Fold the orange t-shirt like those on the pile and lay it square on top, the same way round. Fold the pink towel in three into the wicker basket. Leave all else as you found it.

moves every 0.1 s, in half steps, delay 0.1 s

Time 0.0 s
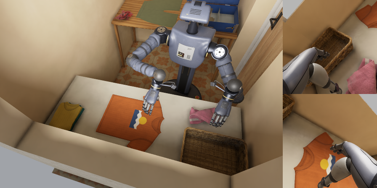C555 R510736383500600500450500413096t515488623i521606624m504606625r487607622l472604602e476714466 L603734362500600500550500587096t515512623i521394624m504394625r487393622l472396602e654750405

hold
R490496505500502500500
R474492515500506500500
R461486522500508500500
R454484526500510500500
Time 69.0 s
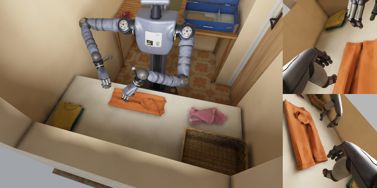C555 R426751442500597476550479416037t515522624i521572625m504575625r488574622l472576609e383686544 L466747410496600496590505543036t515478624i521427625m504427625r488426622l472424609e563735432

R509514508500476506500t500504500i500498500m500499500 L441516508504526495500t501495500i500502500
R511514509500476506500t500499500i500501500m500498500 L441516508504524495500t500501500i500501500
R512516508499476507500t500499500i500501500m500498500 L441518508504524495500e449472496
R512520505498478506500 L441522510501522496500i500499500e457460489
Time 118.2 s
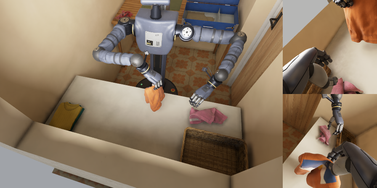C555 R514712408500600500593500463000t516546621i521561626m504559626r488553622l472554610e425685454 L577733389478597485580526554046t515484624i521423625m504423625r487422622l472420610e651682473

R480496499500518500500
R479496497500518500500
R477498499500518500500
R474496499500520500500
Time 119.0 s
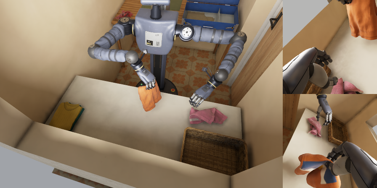C555 R504711408500600500579500438000t516546621i521561626m504559626r488553622l472554610e417683459 L577733389478597485580526554046t515484624i521423625m504423625r487422622l472420610e651682473

R470496498500526500500
R467496496502526501500
R467496496502528501500
R466496497500528500500
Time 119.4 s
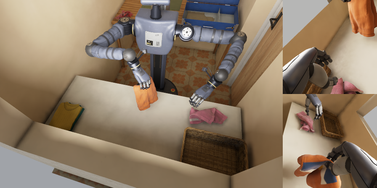C555 R497710407500600500565500424000t516546621i521561626m504559626r488553622l472554610e413681462 L577733389478597485580526554046t515484624i521423625m504423625r487422622l472420610e651682473

R466496497499528502500e481488516
R464498496499528502500e486484514
R467498496500528500500
R465496494500528500500
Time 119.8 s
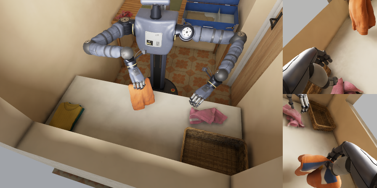C555 R490709406500600500548500412000t516546621i521561626m504559626r488553622l472554610e409679465 L577733389478597485580526554046t515484624i521423625m504423625r487422622l472420610e651682473

R465498494500528500500
R467498496500528500500
R465498494502528501500
R465498494502526501500
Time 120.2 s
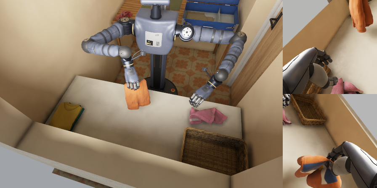C555 R483709405500600500528500404000t516546621i521561626m504559626r488553622l472554610e406678468 L577733389478597485580526554046t515484624i521423625m504423625r487422622l472420610e651682473

R467498493500526500500
R468496494499526502500
R470496495499526502500
R471498494500524500500
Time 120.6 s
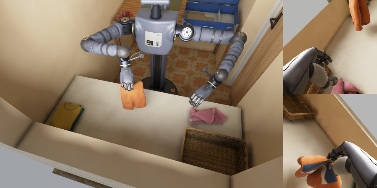C555 R475709403500600500508500400000t516546621i521561626m504559626r488553622l472554610e405677469 L577733389478597485580526554046t515484624i521423625m504423625r487422622l472420610e651682473

R471500494500522500500
R473500495500522500500
R475498495500520500500
R478498495500518500500e496492505
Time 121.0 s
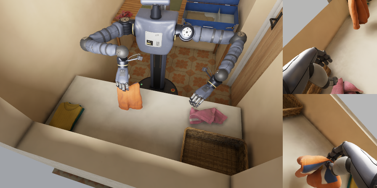C555 R469708402500600500491500400000t515546621i521560626m504559626r488553622l472554610e404676470 L577733389478597485580526554046t515484624i521423625m504423625r487422622l472420610e651682473

R478498495502518501500e497490503
R480498496502516501500e499494502
R484498497500512500500e497496503
R490500499500508500500
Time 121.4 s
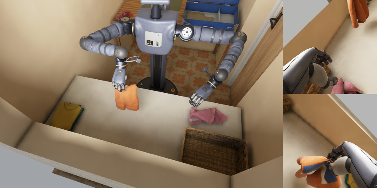C555 R464708401500600500478500403000t515546621i521560626m504559626r488553622l472554610e404675471 L577733389478597485580526554046t515484624i521423625m504423625r487422622l472420610e651682473

hold
R500500500
hold
hold
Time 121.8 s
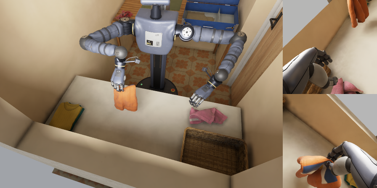C555 R463708401500600500474500403000t515546621i521560626m504559626r488553622l472554610e404674471 L577733389478597485580526554046t515484624i521423625m504423625r487422622l472420610e651682473

hold
hold
hold
hold
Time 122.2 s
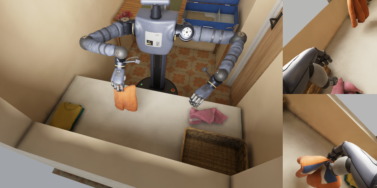C555 R463708401500600500474500403000t515546621i521560626m504559626r488553622l472554610e404674471 L577733389478597485580526554046t515484624i521423625m504423625r487422622l472420610e651682473

hold
hold
hold
hold
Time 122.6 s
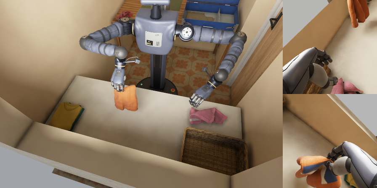C555 R463708401500600500474500403000t515546621i521560626m504559626r488553622l472554610e404674471 L577733389478597485580526554046t515484624i521423625m504423625r487422622l472420610e651682473

hold
hold
hold
R486500504
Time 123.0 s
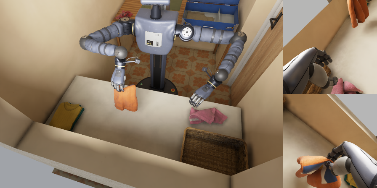C555 R463708401500600500474500403000t515546621i521560626m504559626r488553622l472554610e404674471 L577733389478597485580526554046t515484624i521423625m504423625r487422622l472420610e651682473

R472500508
R463500510
R460498510
R456498512
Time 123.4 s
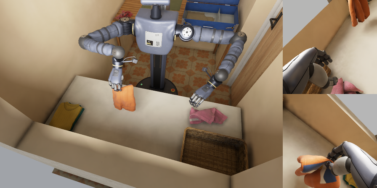C555 R458708402500600500474500403000t515546621i521560626m504559626r488553622l472554610e401675474 L577733389478597485580526554046t515484624i521423625m504423625r487422622l472420610e651682473

R453498512
R449500514
R446500514
R442500516
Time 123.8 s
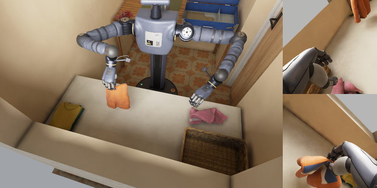C555 R448708405500600500474500403000t515546621i521560626m504559626r488553622l472554610e395677482 L577733389478597485580526554046t515484624i521423625m504423625r487422622l472420610e651682473

R440500515
R437500515e475502547
R436498516e477500549
R433498517e477504551
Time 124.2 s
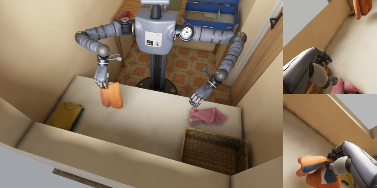C555 R435708408500600500474500403000t515546621i521560626m504559626r488553622l472554610e389678492 L577733389478597485580526554046t515484624i521423625m504423625r487422622l472420610e651682473

R433500517e480502551
R433500517e483504548
R432498518
R432500518
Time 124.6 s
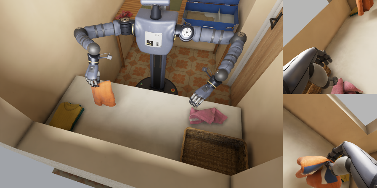C555 R421708412500600500474500403000t515546621i521560626m504559626r488553622l472554610e385679502 L577733389478597485580526554046t515484624i521423625m504423625r487422622l472420610e651682473

R430500517
R430500517
R430500517
R432500518 L500500500
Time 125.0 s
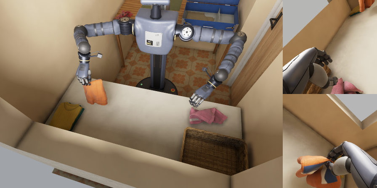C555 R406708416500600500474500403000t515546621i521560626m504559626r488553622l472554610e382681512 L577733389478597485580526554046t515484624i521423625m504423625r487422622l472420610e651682473

R433502517503500500500
R433502517
R436502516
R439504516
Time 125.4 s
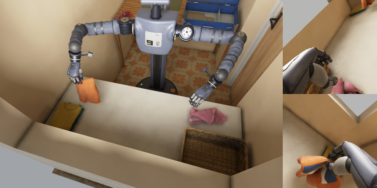C555 R391709420500600502474502403000t515546621i521560626m504559626r488553622l472554610e382682518 L577733389478597485580526554046t515484624i521423625m504423625r487422622l472420610e651682473

R440504515
R443502514
R446502514503500500500
R447504513
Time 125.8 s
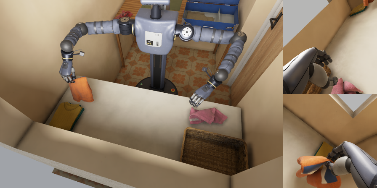C555 R378710423501600502474502403000t515546621i521560626m504559626r488553622l472554610e381682523 L577733389478597485580526554046t515484624i521423625m504423625r487422622l472420610e651682473

R451504511
R456502512
R458500512e502494507
R463502510
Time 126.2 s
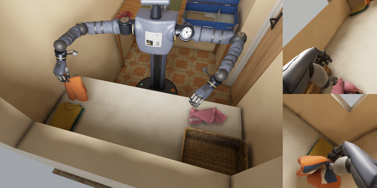C555 R367710426501600503474503403000t515546621i521560626m504559626r488553622l472554610e381683524 L577733389478597485580526554046t515484624i521423625m504423625r487422622l472420610e651682473

R468502507
R482502506
hold
hold
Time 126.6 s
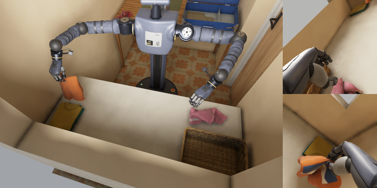C555 R361711427501600503474503403000t515546621i521560626m504559626r488553622l472554610e381682525 L577733389478597485580526554046t515484624i521423625m504423625r487422622l472420610e651682473

hold
hold
hold
R500500500501500498500
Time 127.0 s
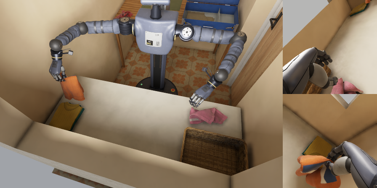C555 R361711428501600503474503403000t515546621i521560626m504559626r488553622l472554610e381682525 L577733389478597485580526554046t515484624i521423625m504423625r487422622l472420610e651682473

hold
hold
R500498500
hold
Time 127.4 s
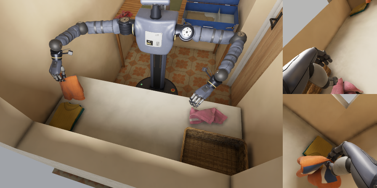C555 R361711427501600503474504403000t515546621i521560626m504559626r488553622l472554610e381682525 L577733389478597485580526554046t515484624i521423625m504423625r487422622l472420610e651682473

hold
hold
hold
hold
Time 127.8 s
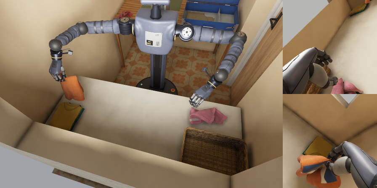C555 R360711427501600503474504403000t515546621i521560626m504559626r488553622l472554610e381682525 L577733389478597485580526554046t515484624i521423625m504423625r487422622l472420610e651682473

hold
hold
hold
hold
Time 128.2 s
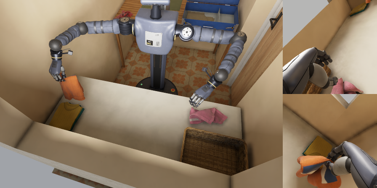C555 R360711427501600503474504403000t515546621i521560626m504559626r488553622l472554610e381682525 L577733389478597485580526554046t515484624i521423625m504423625r487422622l472420610e651682473

hold
hold
hold
hold
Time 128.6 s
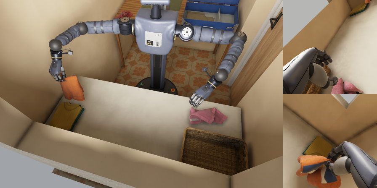C555 R360711427501600503474504403000t515546621i521560626m504559626r488553622l472554610e381682525 L577733389478597485580526554046t515484624i521423625m504423625r487422622l472420610e651682473

hold
hold
hold
hold
hold
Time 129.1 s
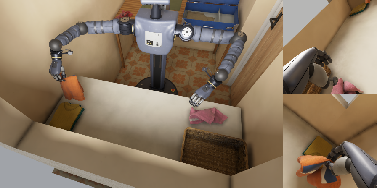C555 R360711427501600503474504403000t515546621i521560626m504559626r488553622l472554610e381682525 L577733389478597485580526554046t515484624i521423625m504423625r487422622l472420610e651682473

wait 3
R500500503 B501500500
R502500507 B503500500
R503500508 B505500500
R502500510 B506500500
R502500513 B507500500
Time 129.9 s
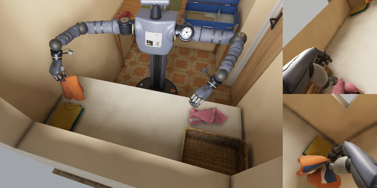C555 R361711428501600503474504403000t515546621i521560626m504559626r488553622l472554610e381682525 L577733389478597485580526554046t515484624i521423625m504423625r487422622l472420610e651682472

R504498517 B508500500
R506498521 B510500500
R507500522 B511500500
R506500521 B512500500
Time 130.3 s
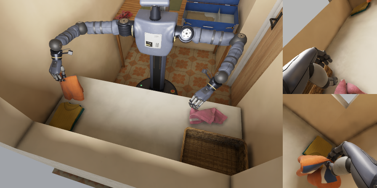C555 R361711428501600503474504403000t515546621i521560626m504559626r488553622l472554610e380682525 L576733385478597485580526554046t515484624i521423625m504423625r487422622l472420610e650682469

R506500524 B513500500
R508498528 B514500500
R508500528 B515500500
R508500531 B516500500
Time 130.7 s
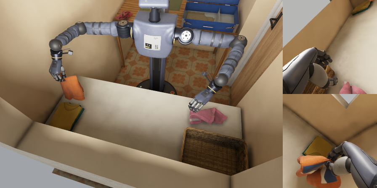C555 R360711428501600503474503403000t515546621i521560626m504559626r488553622l472554610e379682525 L575733380478597485580526554046t515484624i521423625m504423625r487422622l472420610e648682463

R508500531 B516500500
R508500531 B516500500
R510500532 B517500500
R508498533 B517500500
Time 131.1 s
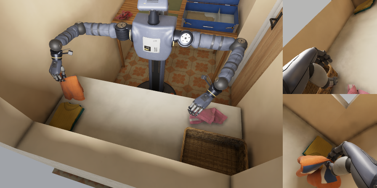C555 R360711427501600503474504403000t515546621i521560626m504559626r488553622l472554610e378682525 L573733373478597485580526554046t515484624i521423625m504423625r487422622l472420610e647682456

R507498532 B517500500
R508500531 B516500500
R510500532 B516500500
R508498531 B516500500
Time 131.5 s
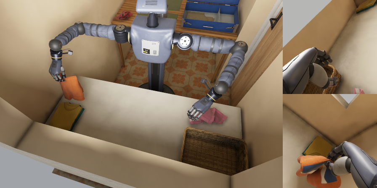C555 R360711427501600503474504403000t515546621i521560626m504559626r488553622l472554610e378682525 L571733366478597485580526554046t515484624i521423625m504423625r487422622l472420610e645682449

R507498529 B516500500
R508500528 B515500500
R508500528 B514500500
R508498525e506506524 B513500500
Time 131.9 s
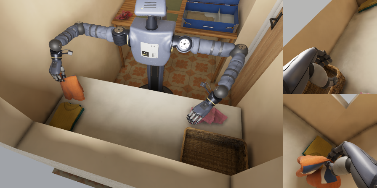C555 R360711427501600503474504403000t515546621i521560626m504559626r488553622l472554610e378682525 L569733359478597485580526554046t515484624i521423625m504423625r487422622l472420610e643682443

R506498524e507508519 B512500500
R506500521 B511500500
R506500518 B509500500
R504498517 B508500500
